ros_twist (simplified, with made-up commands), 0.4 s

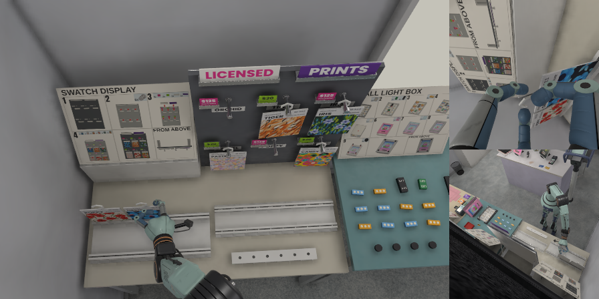R 577 410 203, 89 23 -39, -46 47 -75, 10, tips 0 0 140, 17 10 108, -17 10 107. Base. Camera 207 200 1425, 41 -2 -91, -5 -100 0

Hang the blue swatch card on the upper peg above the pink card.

twist: {linear: {x: 0.019, y: 0.004, z: -0.017}, angular: {x: 0.00, y: 0.00, z: 0.00}}
gripper: {position: 0.011}
thumb: {thumb_x: 0.000, thumb_y: 0.000, thumb_z: 0.000}
index: {index_x: 0.000, index_y: 0.000, index_z: 0.000}
middle: {middle_x: 0.000, middle_y: 0.000, middle_z: 0.000}
cmd_vel: {linear: {x: 0.000, y: 0.000}, angular: {z: 0.000}}
